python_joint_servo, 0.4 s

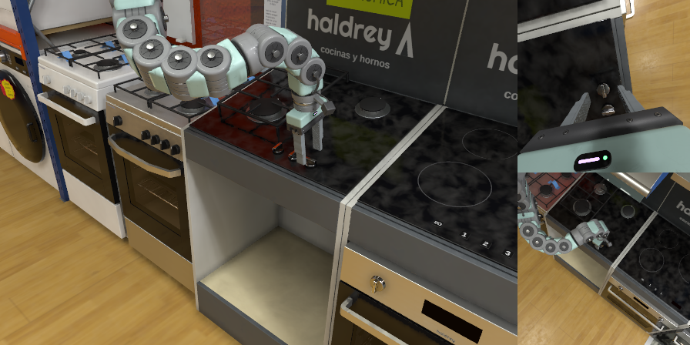R joints 22 2 28 28 65 -33 69, 488 -202 889, 17 7 -98, -92 -35 -19, 62. Torso joints 424. Base. Camera -135 -1106 1484, 40 76 -52, 89 -46 1
arm.servo_j([0.378, 0.041, 0.490, 0.495, 1.139, -0.579, 1.199])
arm.gripper.move(0.062)
torso.move(0.424)
base.move(0.000, 0.000, 0.000)

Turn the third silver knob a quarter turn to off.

arm.servo_j([0.325, 0.033, 0.483, 0.477, 1.097, -0.559, 1.190])
arm.gripper.move(0.024)
